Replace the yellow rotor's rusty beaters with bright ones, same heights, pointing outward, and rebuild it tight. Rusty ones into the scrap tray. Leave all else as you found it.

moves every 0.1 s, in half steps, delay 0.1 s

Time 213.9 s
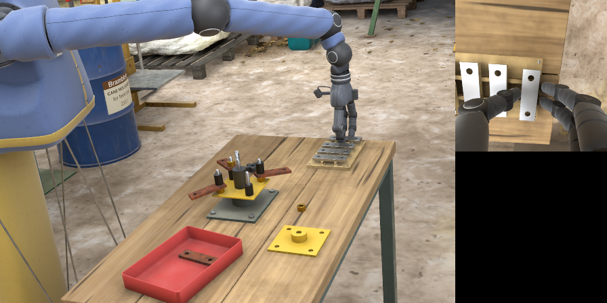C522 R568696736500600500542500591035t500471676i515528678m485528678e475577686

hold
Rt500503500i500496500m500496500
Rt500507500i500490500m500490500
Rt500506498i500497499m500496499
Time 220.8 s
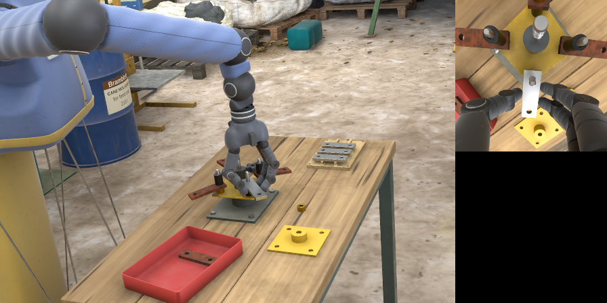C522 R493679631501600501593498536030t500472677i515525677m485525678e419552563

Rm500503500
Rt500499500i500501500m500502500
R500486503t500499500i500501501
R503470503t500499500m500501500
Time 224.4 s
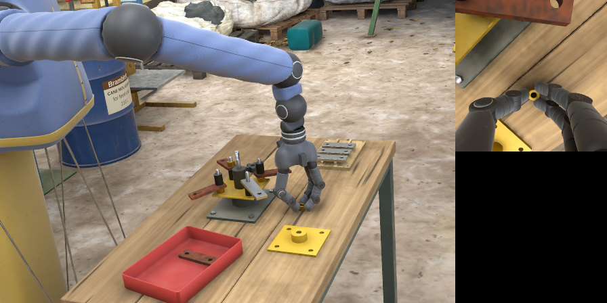C522 R522697636500600500594500535007t500486675i515515677m485515677e441563582

R492418503e486460492
R482390504m500486494e477438489
R463380506500500500500e463434477
R445382507501500499500e452444466
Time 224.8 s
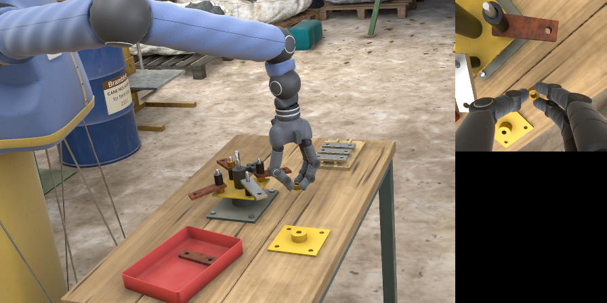C522 R520680637501600500594499535007t500486675i515515677m485515677e437554579

R422400507501500499500e441456455
R404422509501500499500e433466451
R391456513501500499500e431484448
R393490511501500499500e438508449
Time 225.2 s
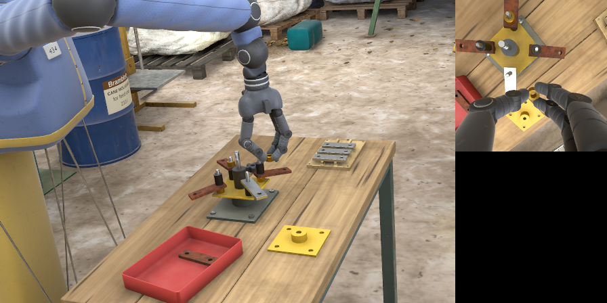C522 R499660638504600501594496535007t500485675i515515677m485515677e420542566

R429520509e466518469
R472532506501500501500
R496524504
R497508503
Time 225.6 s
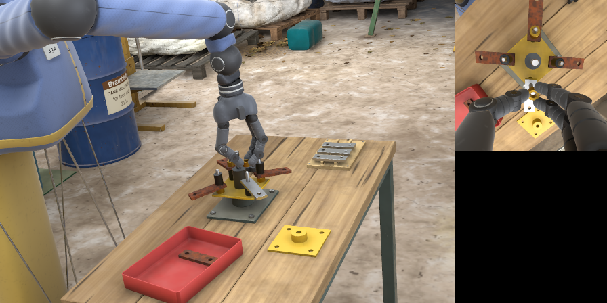C522 R490665639505600502594495535007t500485675i515515677m485515677e416545563

hold
hold
hold
hold
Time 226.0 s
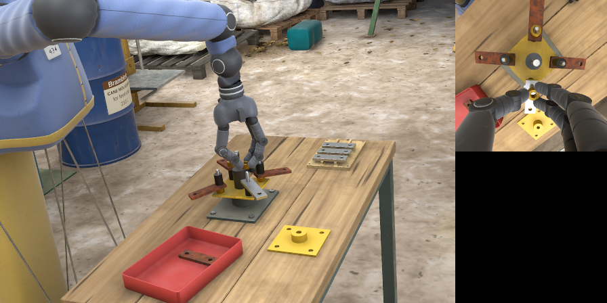C522 R489665639505600502594495535007t500485675i515515677m485515677e415545562

R500502503
R497508503
R497516503
R499518501
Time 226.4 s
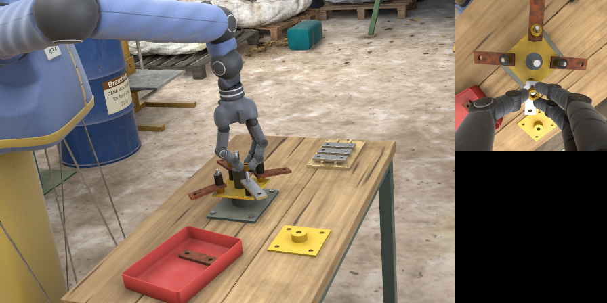C522 R489667639504600502594495535007t500485675i515515677m485515677e416547562

R499510501
hold
hold
hold
hold
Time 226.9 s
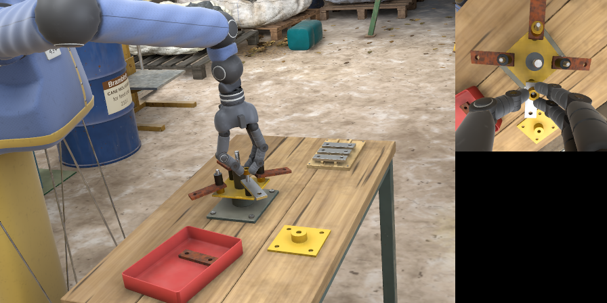C522 R489669639504600502594495535007t500485675i515515677m485515677e416548562

R500508503
R500520503
R497522503
R497518503
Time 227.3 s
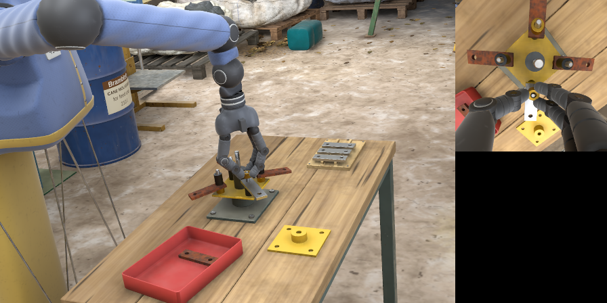C522 R489673638504600502594495535007t500485675i515515677m485515677e417550562

hold
R499500501
hold
hold
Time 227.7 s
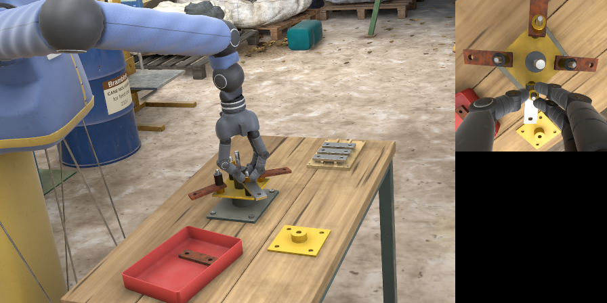C522 R490674638504600502594495535007t500485675i515515677m485515677e417551562

hold
hold
R497500503
hold
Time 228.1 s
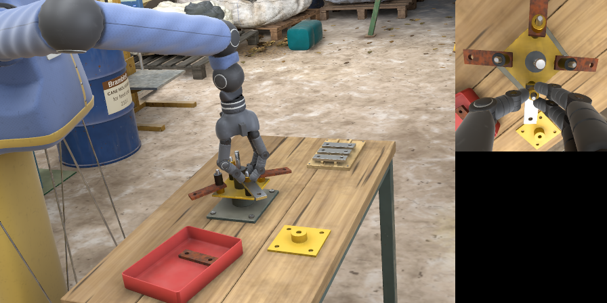C522 R490674638504600502594495535007t500485675i515515677m485515677e417551562

hold
hold
R499496501t500508497i500493498m500493498
Rt500499500i500499500m500499500
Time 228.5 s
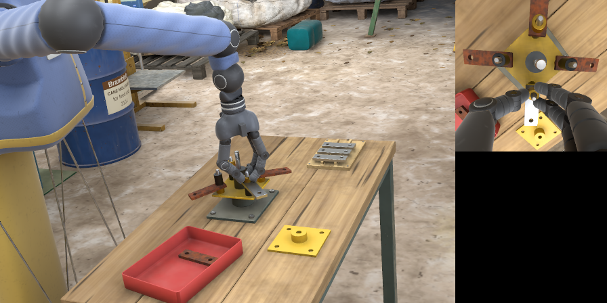C522 R489674638504600502594495535007t500485675i515515677m485515677e417551562

Rt500499500i500501500m500501500
Rt500498500i500503500m500503500
Rt500497500i500504500m500504500
Rt500493500i500508500m500507500
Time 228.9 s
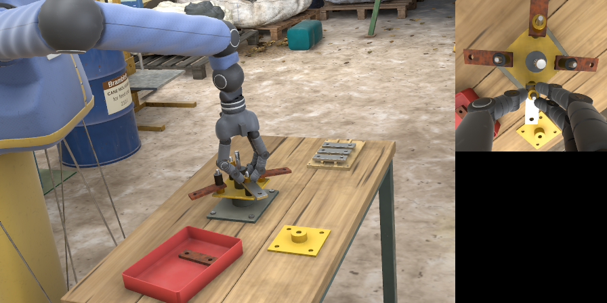C522 R489674638504600502594495535013t500482676i515517677m485518678e417551562

Rt500492501i500509501m500508500
Ri500509501m500506500
Ri500505501
Rt500498500i500501500
